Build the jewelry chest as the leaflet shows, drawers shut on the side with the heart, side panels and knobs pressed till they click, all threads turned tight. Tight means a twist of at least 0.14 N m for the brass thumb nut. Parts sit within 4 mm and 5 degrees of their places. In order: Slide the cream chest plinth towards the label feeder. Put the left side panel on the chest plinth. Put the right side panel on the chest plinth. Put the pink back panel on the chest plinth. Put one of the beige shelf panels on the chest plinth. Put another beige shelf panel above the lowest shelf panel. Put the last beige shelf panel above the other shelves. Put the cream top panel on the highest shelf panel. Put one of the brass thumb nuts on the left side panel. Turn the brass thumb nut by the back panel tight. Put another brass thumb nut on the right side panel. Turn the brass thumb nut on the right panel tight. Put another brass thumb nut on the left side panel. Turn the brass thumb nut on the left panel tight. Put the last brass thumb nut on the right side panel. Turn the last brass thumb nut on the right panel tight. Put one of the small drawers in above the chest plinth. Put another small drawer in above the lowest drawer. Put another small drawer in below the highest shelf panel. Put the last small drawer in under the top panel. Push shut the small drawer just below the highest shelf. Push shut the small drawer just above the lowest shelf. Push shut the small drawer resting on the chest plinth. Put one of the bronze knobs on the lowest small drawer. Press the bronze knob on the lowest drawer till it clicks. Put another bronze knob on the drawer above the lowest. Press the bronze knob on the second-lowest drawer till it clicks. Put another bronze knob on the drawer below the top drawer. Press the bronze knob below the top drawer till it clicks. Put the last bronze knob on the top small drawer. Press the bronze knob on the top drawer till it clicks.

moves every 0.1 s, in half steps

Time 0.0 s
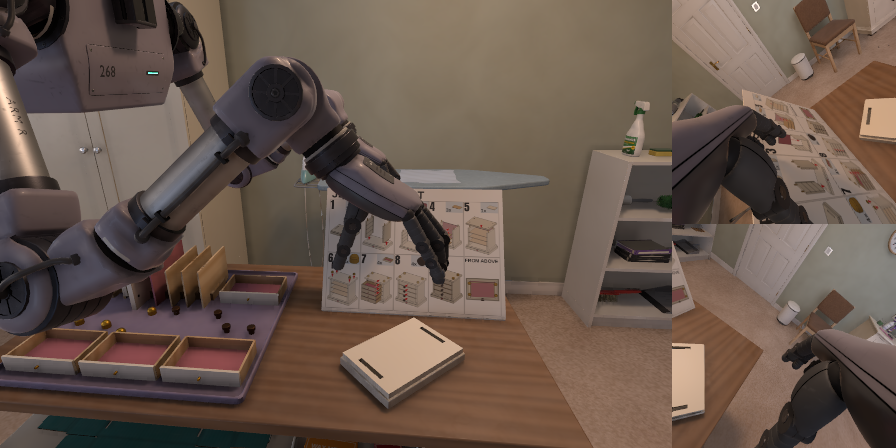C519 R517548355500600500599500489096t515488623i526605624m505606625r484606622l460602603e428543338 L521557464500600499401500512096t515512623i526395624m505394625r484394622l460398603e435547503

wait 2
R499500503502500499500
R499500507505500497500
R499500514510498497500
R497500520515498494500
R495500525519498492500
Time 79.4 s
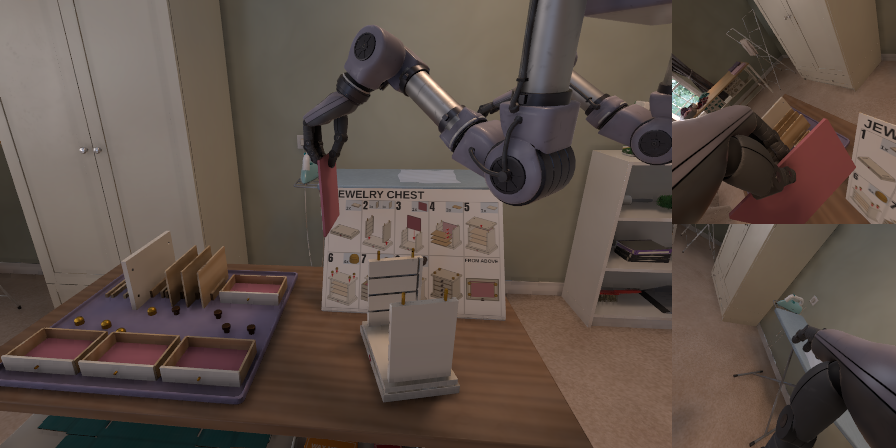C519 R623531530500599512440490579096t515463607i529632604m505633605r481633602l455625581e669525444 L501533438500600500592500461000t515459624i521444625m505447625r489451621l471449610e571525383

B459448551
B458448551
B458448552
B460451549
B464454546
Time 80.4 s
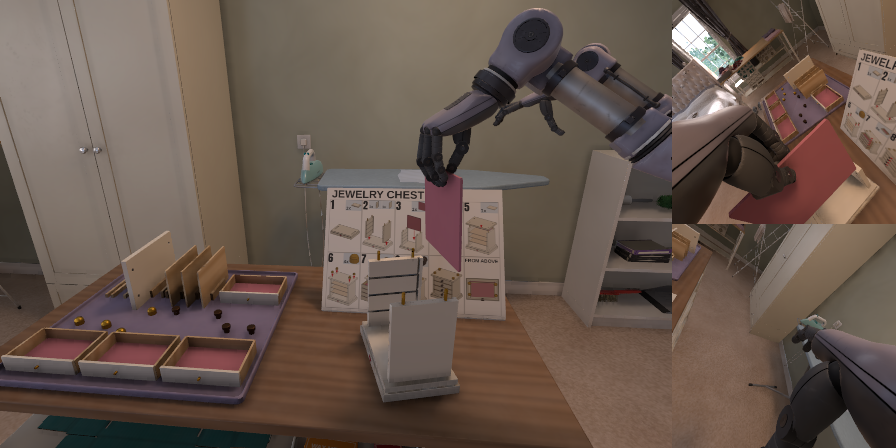C519 R638531525496599511420490559096t515463607i529632604m505633605r481633602l455625581e708525456 L546533403500600500599500488000t515459624i521444626m505447625r489451621l471449610e632525368

hold
hold
hold
hold
hold
hold
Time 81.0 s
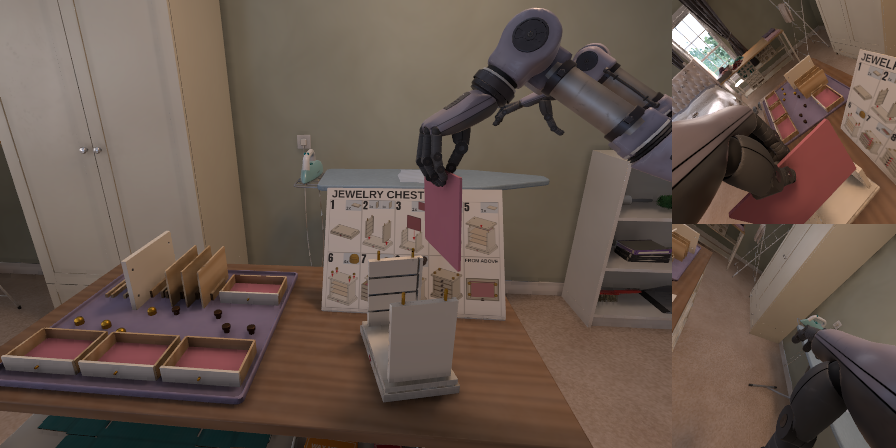C519 R638531525496599511420490559096t515463607i529632604m505633605r481633602l455625581e708525456 L546533403500600500599500488000t515459624i521444626m505447625r489451621l471449610e632525368

L498512496
L497522495
hold
L499504498
hold
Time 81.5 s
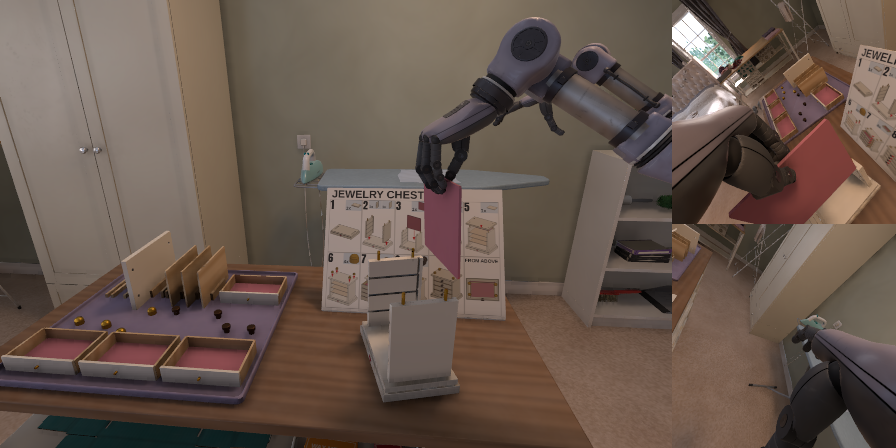C519 R638531526496599511420490559096t515463607i529632604m505633605r481633602l455625581e708525456 L546536403500600500599500488000t515459624i521444626m505447625r489451621l471449610e633525366

hold
hold
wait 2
L498500501
hold
L498498501
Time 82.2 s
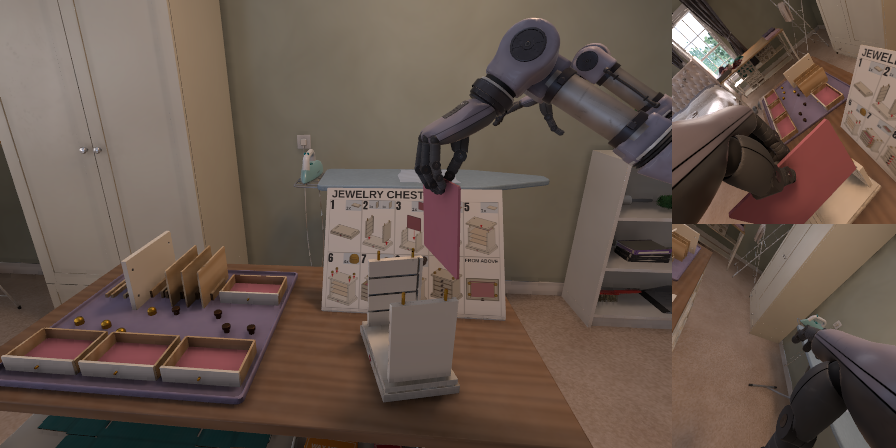C519 R638531525496599511420490559096t515463607i529632604m505633605r481633602l455625581e708525456 L545536402500600500599500488000t515459624i521444626m505447625r489451621l471449610e632525365

hold
hold
L502518499504496507500
L504534498508494514500
L507536496506496511500
L504526498
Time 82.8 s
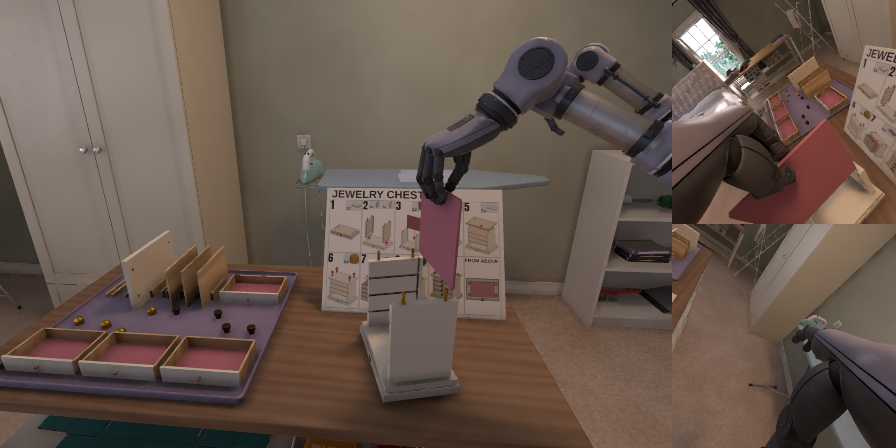C519 R638531525496599511420490559096t515463607i529632604m505633605r481633602l455625581e708525456 L546541402494600503599506491000t515459624i521444626m505447625r489451621l471449610e639525363

L498514501
hold
hold
L500498500
Lt502473487i498521490r500504498
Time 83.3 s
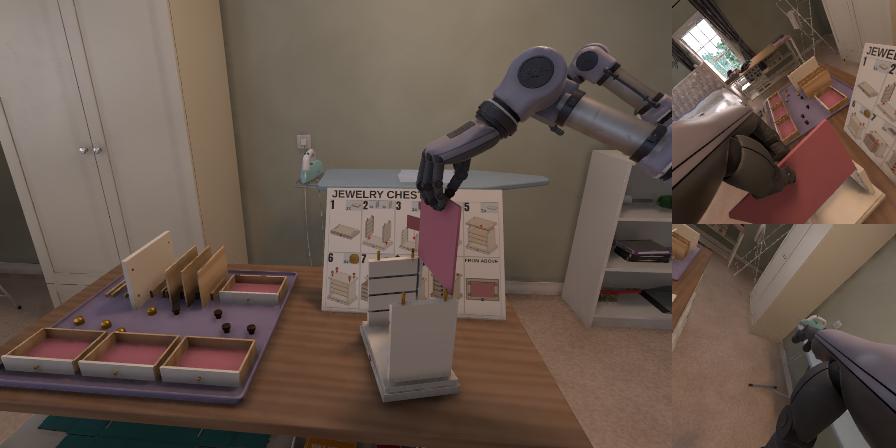C519 R638531525496599511420490559096t515463607i529632604m505633605r481633602l455625581e708525456 L546543402493600503599507491000t515459624i521444626m505447625r489451621l471449610e640525362

L500502500
L500506500
L500508500
L500506500
hold
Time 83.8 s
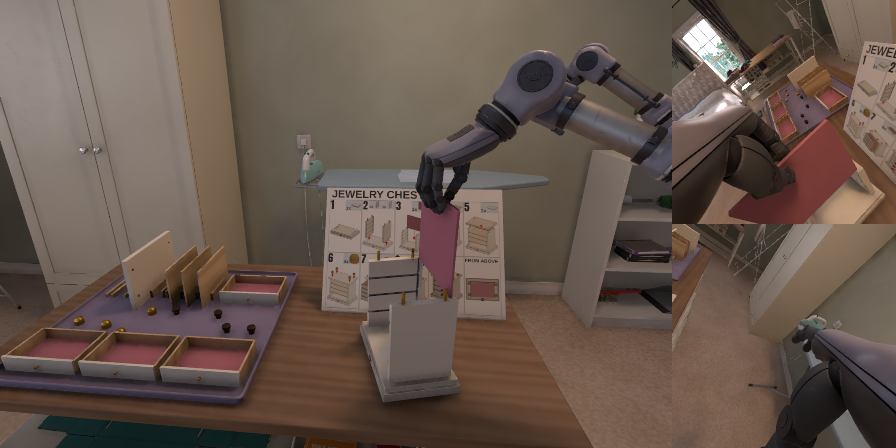C519 R638531525496599511420490559096t515463607i529632604m505633605r481633602l455625581e708525456 L546544402493600503599507491000t515459624i521444625m505447625r489450621l471449610e640525361

hold
hold
hold
L500502500
L502502499
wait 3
L500504500
L500506500
L500510500
L502512499
hold
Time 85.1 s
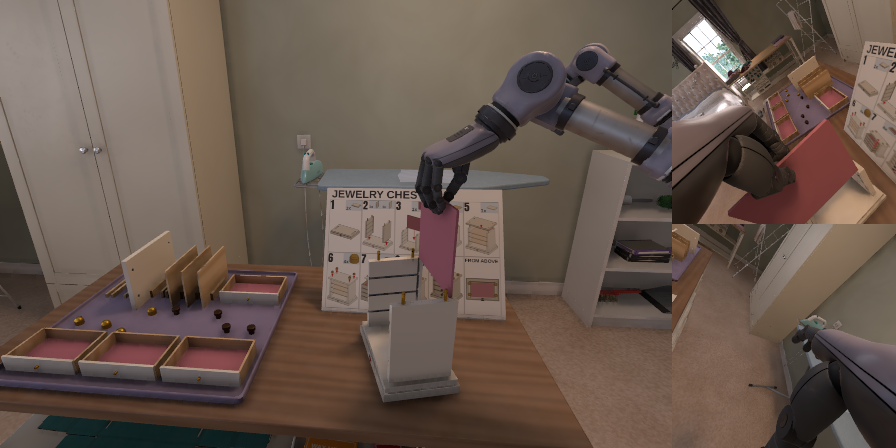C519 R638531526496599511420490559096t515463607i529632604m505633605r481633602l455625581e708525456 L545544402493600503599507491000t515459624i521444625m505447625r489450621l471449610e640525361

hold
L504502498
L504494498t504473488m500505498
L502494499
hold
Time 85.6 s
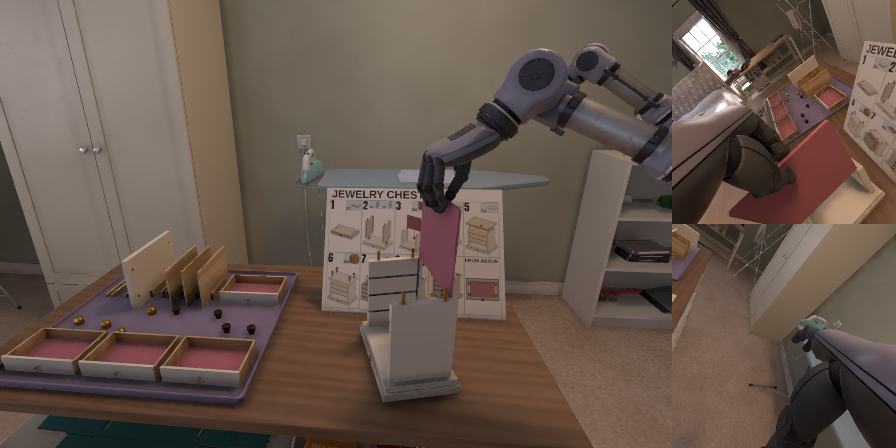C519 R638531525496599511420490559096t515463607i529632604m505633605r481633602l455625581e708525456 L546544402494600503599507491000t515459624i521444625m505447625r489450621l471449610e640525361

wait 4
L498498501
hold
L498498501
hold
hold
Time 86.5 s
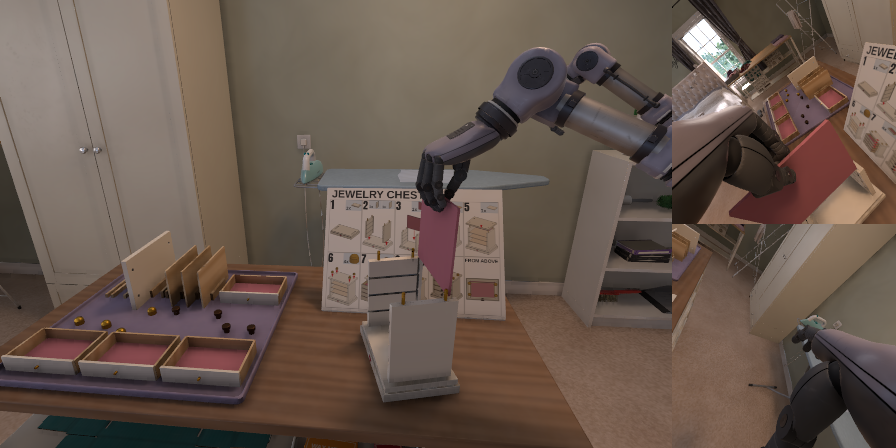C519 R638531525496599511420490559096t515463607i529632604m505633605r481633602l455625581e708525456 L546543402493600503599507491000t515459624i521444625m505447625r489450621l471449610e640525362

hold
L500498500499496498500
L500496500501494497500
hold
hold
hold
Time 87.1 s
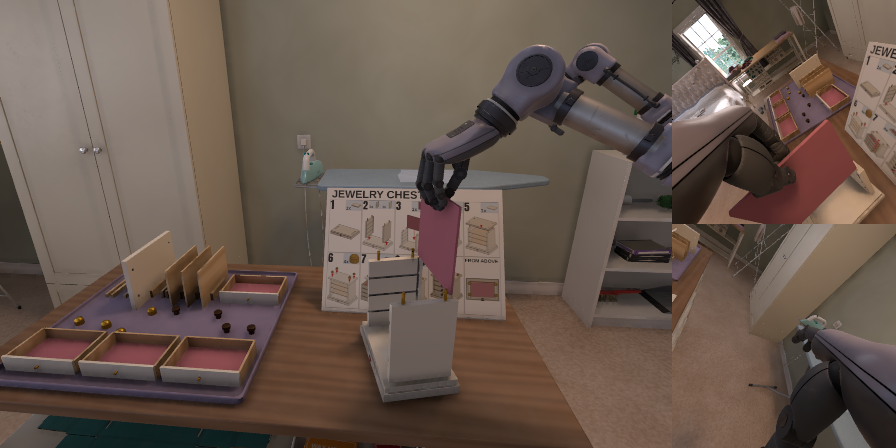C519 R638531525496599511420490559096t515463607i529632604m505633605r481633602l455625581e708525456 L546543402495600503600506494000t515459624i521444625m505447625r489450621l471449610e639525363

hold
L502502499
hold
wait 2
L500504500
L500506500
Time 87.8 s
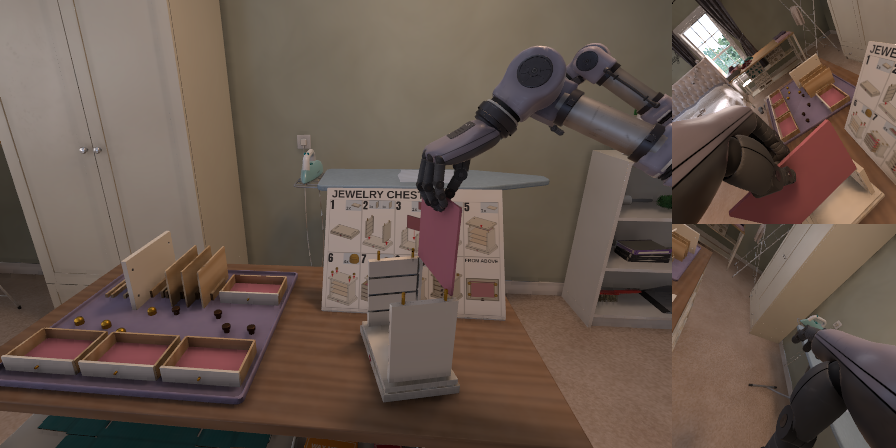C519 R638531525496599511420490559096t515463607i529632604m505633605r481633602l455625581e708525456 L546543402495600503600506494000t515459624i521444625m505447625r489450621l471449610e640525362

L500506500
L500504500
L500504500
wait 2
L500504500
L500506500
L501510502
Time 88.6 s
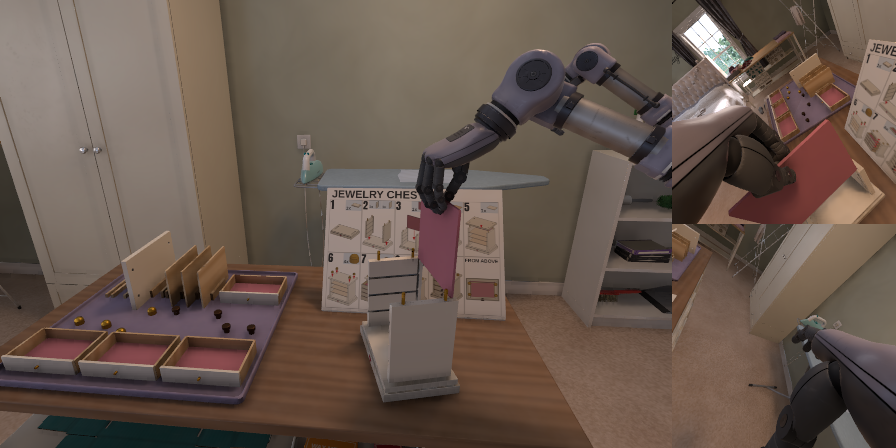C519 R638531525496599511420490559096t515463607i529632604m505633605r481633602l455625581e708525456 L546544402494600503600506494000t515459624i521444625m505447625r489450621l471449610e640525362

L503512501
hold
hold
L503502501
L503494501
L503494501
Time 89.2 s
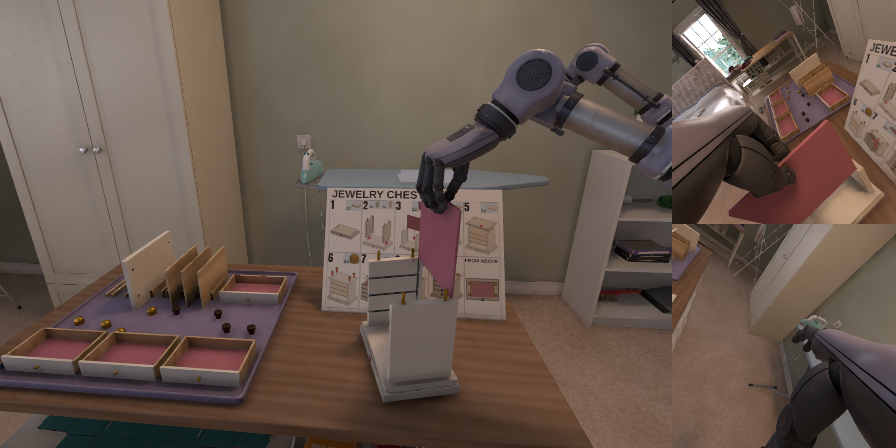C519 R638531525496599511420490559096t515463607i529632604m505633605r481633602l455625581e708525456 L546544402495600503600506494000t515459624i521444625m505447625r489450621l471449610e640525362

L500494500
hold
hold
hold
L497500499
hold
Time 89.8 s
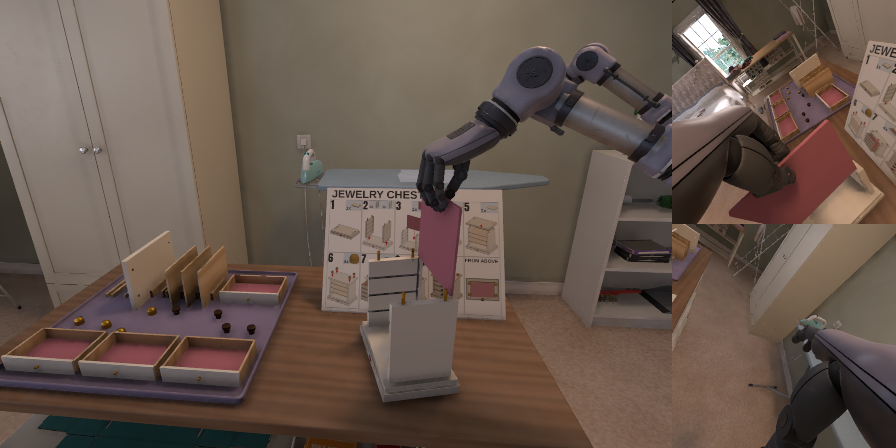C519 R638531525496599511420490559096t515463607i529632604m505633605r481633602l455625581e708525456 L546543402495600503600506494000t515459624i521444625m505447625r489450621l471449610e639525362

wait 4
L502500499
hold
hold
hold
L500502500
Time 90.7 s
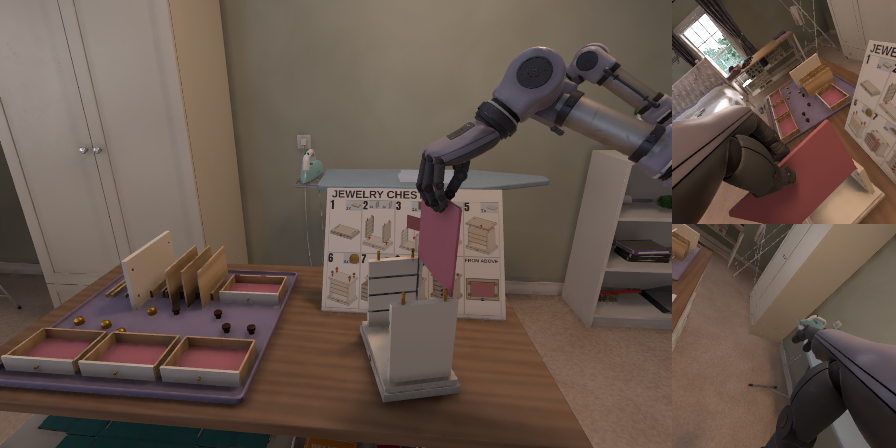C519 R638531525496599511420490559096t515463607i529632604m505633605r481633602l455625581e708525456 L546543402495600503600506494000t515459624i521444625m505447625r489450621l471449610e639525362

L500504500
L500506500
hold
L500502500
hold
hold
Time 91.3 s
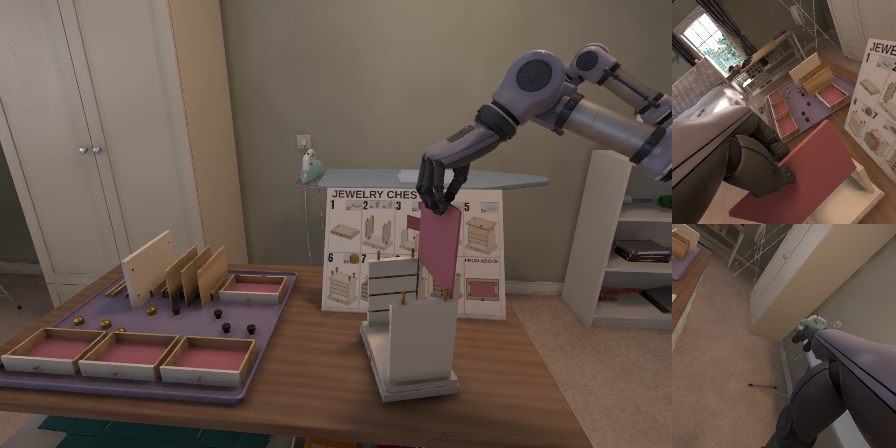C519 R638531525496599511420490559096t515463607i529632604m505633605r481633602l455625581e708525456 L546544402495600503600506494000t515459624i521444625m505447625r489450621l471449610e640525362

hold
L500502500
L500504500
L500506500
L498506501
hold
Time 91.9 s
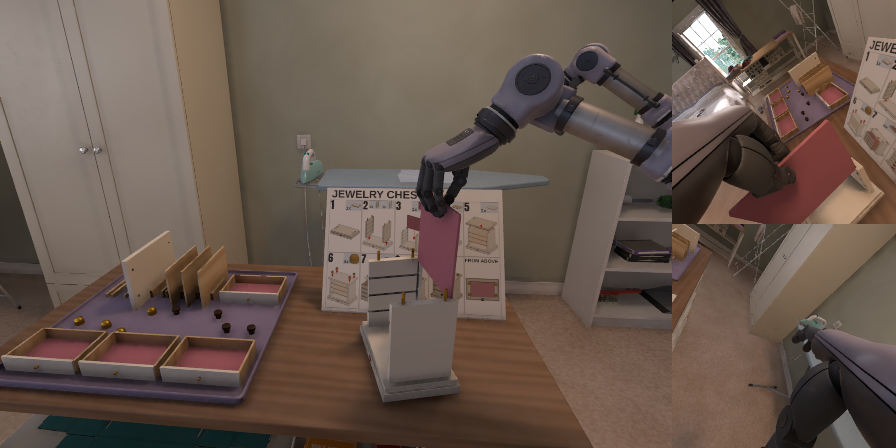C519 R638531525496599511420490559096t515463607i529632604m505633605r481633602l455625581e708525456 L546546402495600503600506494000t515459624i521444625m505447625r489450621l471449610e640525361

L500500500
Lt504473486i498522489r500504498
hold
L500502500
L500508500
L501516502
L499526503
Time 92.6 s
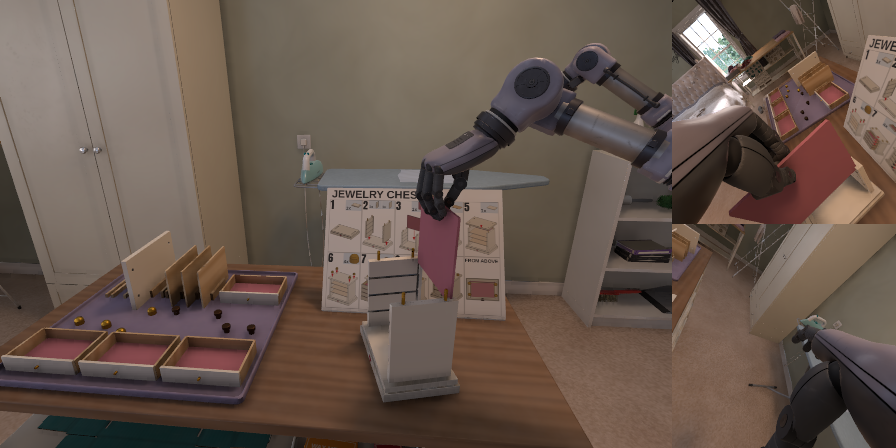C519 R638531525496599511420490559096t515463607i529632604m505633605r481633602l455625581e708525456 L546547402495600503600506494000t515459624i521445625m505447625r489450621l471449610e640525361

L498540501
L500560500
L502580499
L500592500500500500500
L500596500
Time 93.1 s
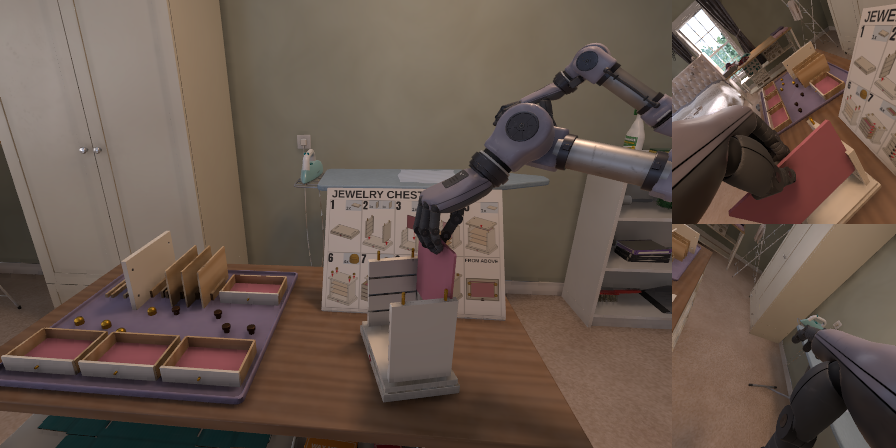C519 R638531525496599511420490559096t515463607i529632604m505633605r481633602l455625581e708525456 L546565402495600503600505494000t515459624i521445625m505447625r489450621l471449610e642525357

L500584500
L502570499
L500550500
L500532500
L500516500
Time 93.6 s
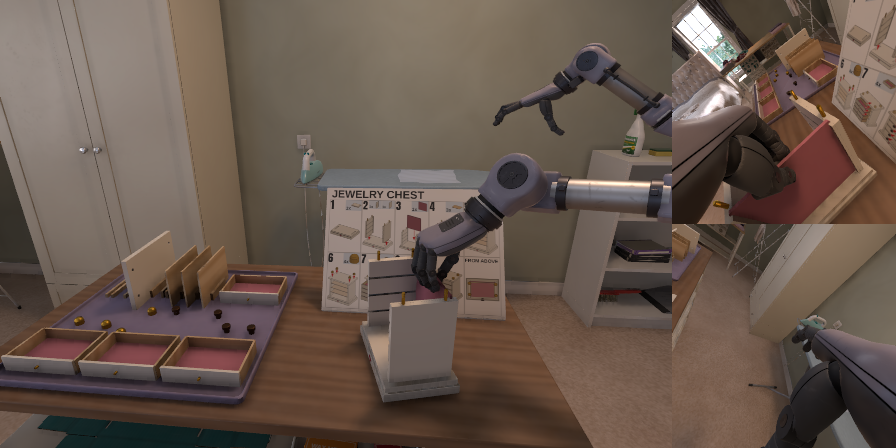C519 R638531525496599511420490559096t515463607i529632604m505633605r481633602l455625581e708525456 L546581402495600503600505494000t515459624i521445625m505447625r489450621l471449610e641525356

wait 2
Lt503480491i499517492m500504498r500503499
Lt501493498i500506498m500501500r500501500
Lt500501500i500499500m500499500r500499500
Ll500499500
Li500499500m500499500r500499500l500498500
Lt500500499m500499500r500499500
Lt500502500i500498500m500497500r500497500l499496500
